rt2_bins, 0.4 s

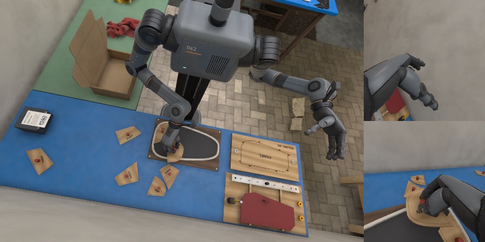R 416 -42 104, 27 36 -89, 80 -60 0, 9, tips 16 31 123, 24 58 125, 6 56 124, -13 41 61. L 394 426 490, 85 -52 -11, -52 -85 2, 96, tips 17 13 122, 29 -106 123, 6 -107 125, -18 -107 121. Base. Camera 625 -86 992, -39 6 -92, -16 98 13

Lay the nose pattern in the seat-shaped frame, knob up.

0 101 198 129 126 129 140 255 128 128 128 128 128 128 128 128 128 128 128 128 128 128 128 128 128 128 0 128 128 128 128 128 128 128 128 128 128 128 128 128 128 128
